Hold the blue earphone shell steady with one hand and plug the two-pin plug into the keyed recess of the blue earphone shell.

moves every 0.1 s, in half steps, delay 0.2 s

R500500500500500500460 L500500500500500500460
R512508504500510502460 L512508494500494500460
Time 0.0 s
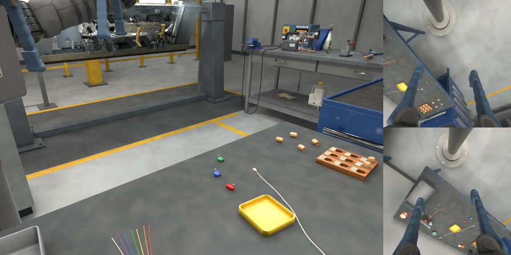C523 R427522358500600500507500600124e415480279 L448511440500600500506500600124e440479516

R530518512500524506460 L530522482500482502460
R548528519502538508500 L552538469500470504500
R558534523502544510460 L568550461500460506460
R560536523502548508460 L575554455500456506460
R560536523504548508460 L577556453498454506460
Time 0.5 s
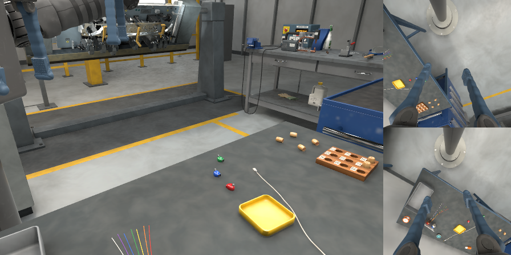C523 R432525360497600501520500598084e417482281 L453515437498600500496500600077e442481514

R562536523504548508460 L579558453498452504460
R560536523506548508460 L581558453498452504478
R562536523506548508484e522546520 L581558453496452504500
R562536523506548506500e522550520 L583560451496452504500
R562536523506548506500 L581560451496452502500
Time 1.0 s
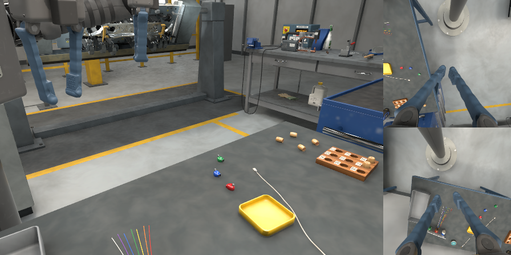C523 R445533366490599506555500583031e424490286 L471528427493600498460499592009e452489504

R562534523506548506500 L583560453496452502500e531550452
R562536521508550506500 L581558453496452502500e529550452
R562536521508550506500 L583558453496452502500e527550450
R564536521510548504500 L583558453494452502500
R564536521510548504500 L583558453494452502500
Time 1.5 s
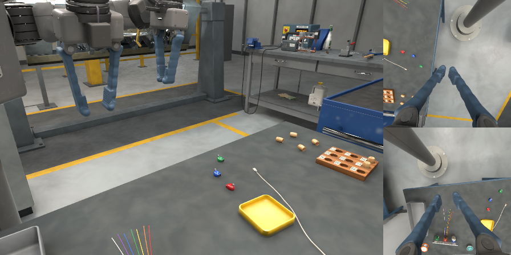C523 R458540370488598515580501559031e428500291 L488540417491599493432499573009e458498494

R564536521510548502500 L583558453494452502500
R564536521510548502500 L585556453494452500500
R564534521510548502500 L585556453494452500500
R564534521510548502500 L585558453494452500500
R564536521510550500500 L585560453494452500500
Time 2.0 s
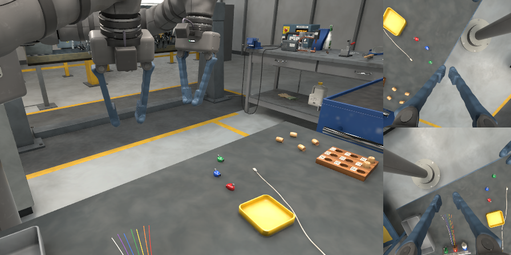C523 R470547374491597524595500532031e429508294 L503551408492599488413499549009e462505485

R564536521510550500500e504554522 L585560453494452500500e511546434
R564536519510550498500 L585560455492452498500e509546430
R564536519510548498500 L585562455492452498500
R564536519510548496500 L585564455494452498500
R564536519510548496500 L583566455494452498500
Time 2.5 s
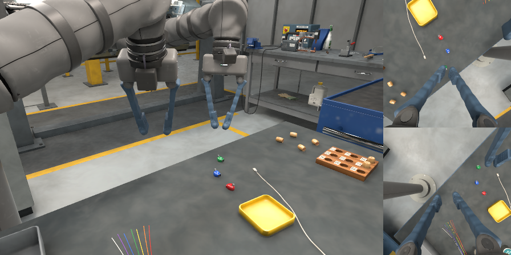C523 R485555379501595532600501494031e431520299 L522564398496598481401499514009e465515468

R564538519510548496500 L578566459494456496500
R564538519510548496500 L570562463494460496500
R564538517510548494500 L558554471496466496500
R564540517510548494500 L548544475496474496500
R564540517510550494500e498538524 L532530484498482496500
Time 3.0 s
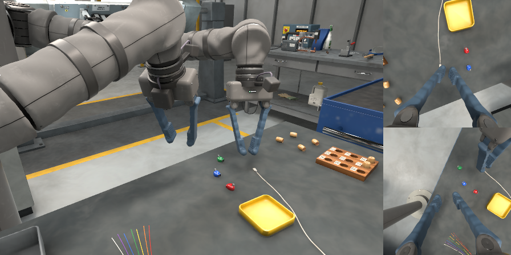C523 R497562383513592536593500464031e431527303 L536576391502597477401499486009e466519454

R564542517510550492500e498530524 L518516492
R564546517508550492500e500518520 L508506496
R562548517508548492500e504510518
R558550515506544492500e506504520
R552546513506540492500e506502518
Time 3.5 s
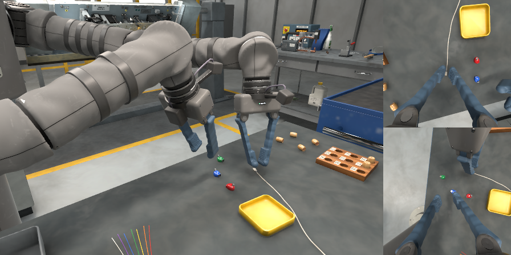C523 R510571386529589534575501434031e431533309 L541582388505597477403500476009e465520445

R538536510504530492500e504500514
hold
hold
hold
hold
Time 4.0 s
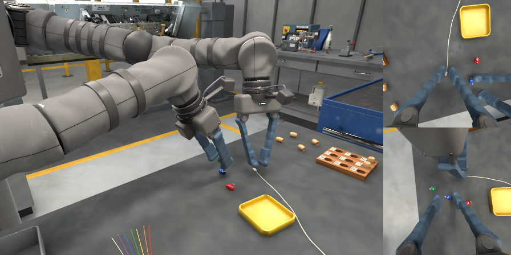C523 R518578388540587529559500419031e432534313 L541582388506597477403500476009e465520445

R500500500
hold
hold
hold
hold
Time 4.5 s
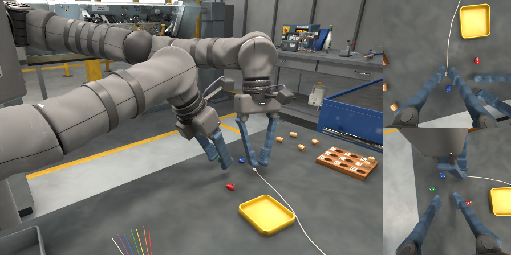C523 R519578388541587529559500419031e432534313 L541582388506597477403500476009e465520445

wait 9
R498496486498516504478e506476494 L500506500
R494492470494530510500e510460492 L500510502500498500500
R492488458492542514500e514442488 L500516502
R489488454492546516500e514442494 L500518502500496500500
R489488452494548516500e514444496 L500520500
R489488452494548516500e512442498 L500520500
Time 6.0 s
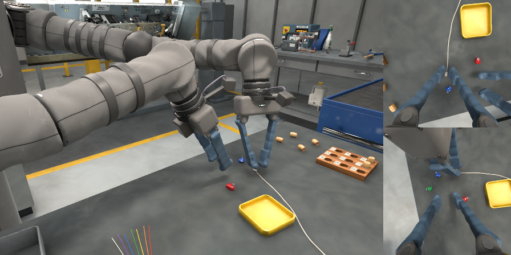C523 R518577385541589522548500412031e433529311 L541583388506597477403500476009e465521445

R489488452494548516500e510448502 L500516500
R489486452496546516500 L500512500
R487486454498546518500 L500508500
R487488456498544516500
R492490468498532512500
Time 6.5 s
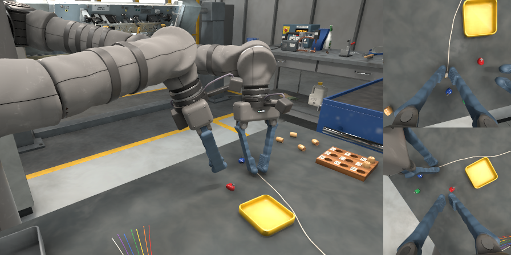C523 R516575375535593506516500401008e435518311 L541586389506597477403500474009e464522445

hold
R498498494
hold
hold
hold
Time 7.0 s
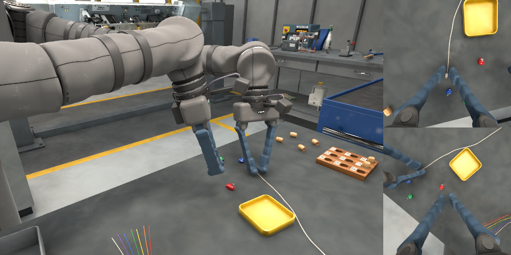C523 R514573369529596499495500400008e436515311 L541587389506597477403500474009e464522445

R496496486500516506500 L500502500500500500495
R492492470502530512500
R490488458502542514500
R487488454504546516500
R485488454504548516500
R485488454506548516500
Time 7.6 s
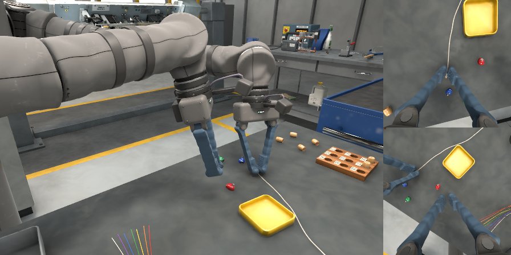C523 R513572366524597496483500402008e436513312 L541587389506597477403500474003e464522445

R485488456506544516500
R488490460506540514500 L500500500
R492492472504528510500
hold
hold
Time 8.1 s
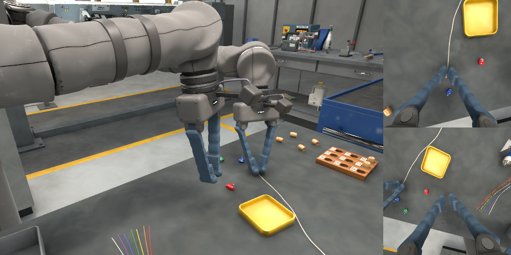C523 R510570357511599494452500412008e436510310 L541587389506597477403500474002e464522445

hold
hold
L492496500500492500500
L480494502500484500500
L466494504500474500500
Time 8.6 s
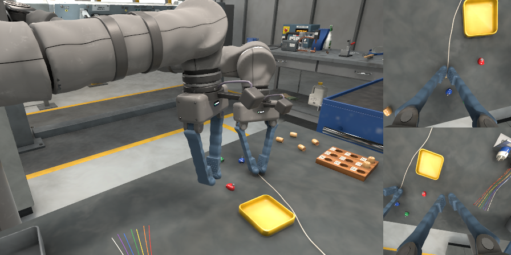C523 R509569355509599495446500416008e436510310 L541587389506597477403500474002e464522445

L458496506500466500500
L448498507500458500500
L444498507500454500500e493520574
L438500507498452500500e493512570
L438500509498452502500e493506562
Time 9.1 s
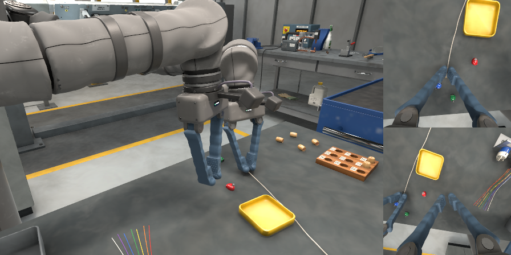C523 R510569355509599495446500416008e436510310 L533586390513597480413501451002e463529460

L438502509498452502500e493506552
L440502509500454502500e495500544
L446502507500458502500e496492536
L452504507500464502500e498486528
L462506506500470502500
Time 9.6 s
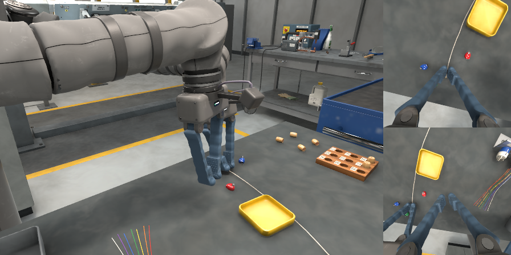C523 R509569355509599495446500416008e436510310 L521586391519597484431501427002e462530469

L470506506500476502500
hold
L490502502
hold
hold
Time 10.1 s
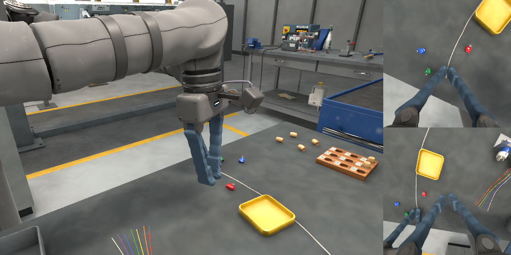C523 R509569355509599495446500416008e436510310 L515587392521597487446500416002e461529474

hold
L502500500500500500520
hold
hold
hold
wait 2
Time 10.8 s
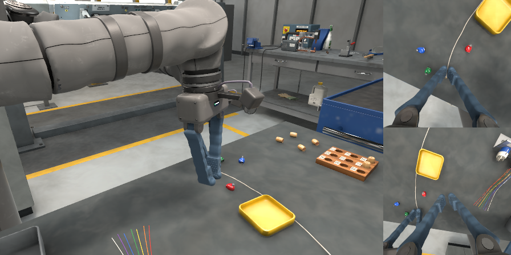C523 R510569355509599494446500416008e436510310 L514587392521597487446500416006e461529474

hold
L498502498
L498498498
L498484498500508502500
L500468498502518504500
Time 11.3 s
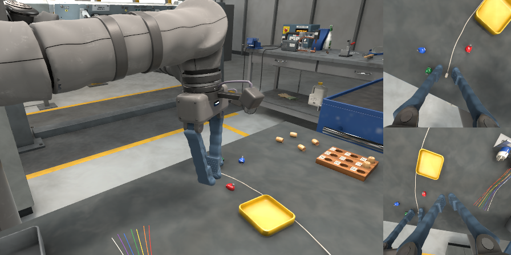C523 R509569355509599494446500416008e436510310 L515586392521597487446500416026e461529474

L506458500504530504500
L510460502504540506500
L514472506504546506500
L520482510506548506500
L524492510506548504500
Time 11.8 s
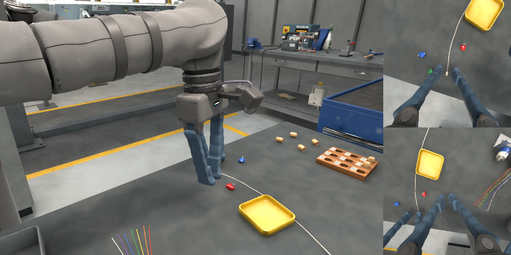C523 R509569355509599494446500416008e436510310 L515580392516598486433500426026e463524473

L526498510506546504500
L526500510506546504500
L526500512506548504500
L526500514508548504500
L526502514508548502500
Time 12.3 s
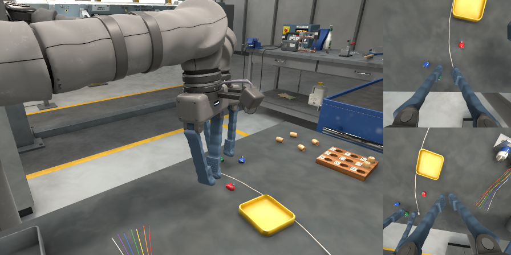C523 R509569355509599494446500416008e436510310 L520579394507599486412500453026e465519470

L526502512508548502500
L526502514508548502500
L526502512508548500500
L526502514508546500500
L526504512508546500500
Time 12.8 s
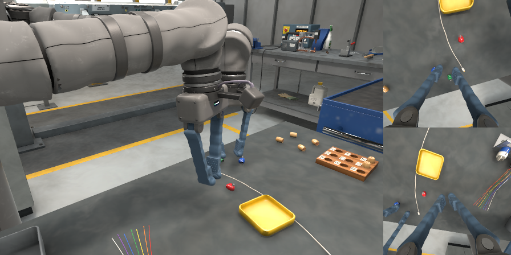C523 R510569355509599494446500416008e436510310 L525579397501600490401500486026e466514464

L526504514508546498500
L524506514508548498500
L522506514508548498500
L522506514508546498500
L522504512508542496500
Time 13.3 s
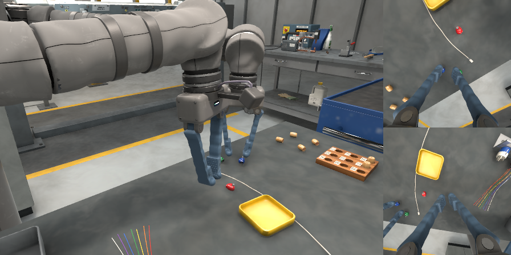C523 R509569355509599494446500416008e436510310 L531580400499600496402500519026e467510456

L516504508506530496500
hold
hold
hold
hold
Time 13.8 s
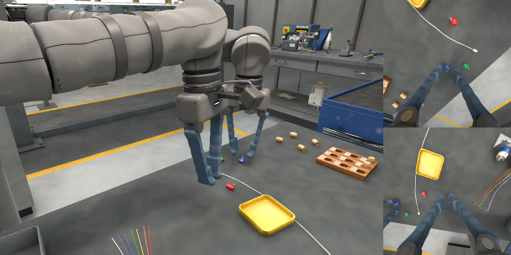C523 R510569355509599494446500416008e436510310 L534581402500600500409500541026e467509451

L500512502500502500500
L502522504500506500500
L502530504
L502530502
L502524502
L500520502
